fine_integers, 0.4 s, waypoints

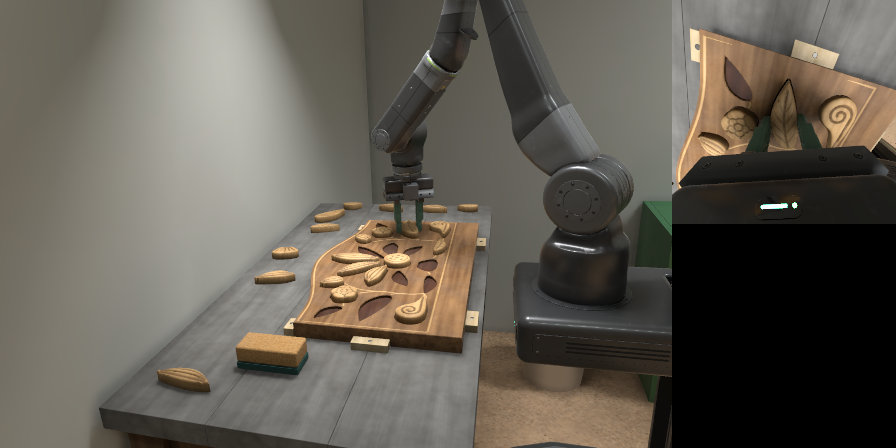R 407 -227 842, 0 0 -100, -94 -34 0, 36. Base. Camera 213 954 1259, 29 -90 -32, -96 -28 -7
40654,-22729,84237,25704,-17983,17,3642,0,0,0

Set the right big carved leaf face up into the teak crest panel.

40693,-22798,83954,25706,-17985,33,5142,0,23,5
